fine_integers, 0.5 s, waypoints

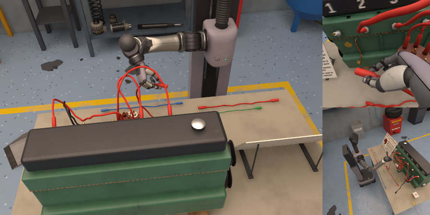R 490 -356 327, 6 77 -63, 88 -35 -34, 0, tips 20 32 105, 19 54 107, 4 29 63, -8 30 86. Base. Camera 1363 -382 1102, -69 2 -72, 7 100 -4
49008,-35567,32735,-20261,-11612,-6238,0,1951,3178,10476,1851,5438,10691,442,2881,6341,-808,3050,8566,0,0,0

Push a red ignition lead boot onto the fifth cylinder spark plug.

49107,-35481,32769,-20276,-11621,-6222,62,1929,4185,10162,1782,4563,10466,439,2870,6454,-788,2986,8543,1275,-12163,19
